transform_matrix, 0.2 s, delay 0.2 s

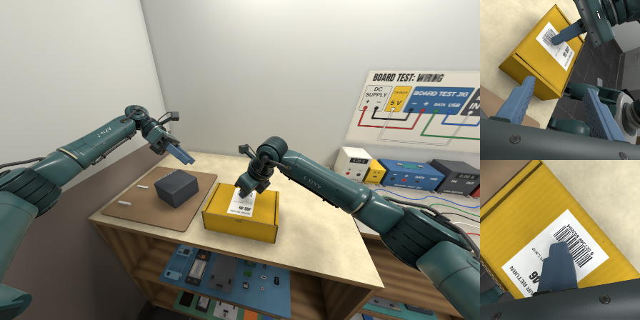R 510 94 100, 20 37 -91, 88 -48 0, 0. L 510 276 207, -14 -81 -57, -81 -23 53, 60. Base. Camera 117 19 469, 84 18 -51, 21 -98 0
right matrix: 0.436 0.878 0.198 0.510 0.795 -0.479 0.372 0.094 0.421 -0.004 -0.907 0.100; gripper: 0.000
left matrix: 0.564 -0.815 -0.136 0.510 -0.534 -0.235 -0.812 0.276 0.630 0.530 -0.568 0.207; gripper: 0.060
base: 0.000 0.000 0.000

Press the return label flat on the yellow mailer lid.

right matrix: 0.438 0.877 0.198 0.535 0.796 -0.480 0.369 0.093 0.419 -0.004 -0.908 0.108
left matrix: 0.564 -0.814 -0.138 0.511 -0.534 -0.233 -0.813 0.276 0.629 0.532 -0.566 0.206
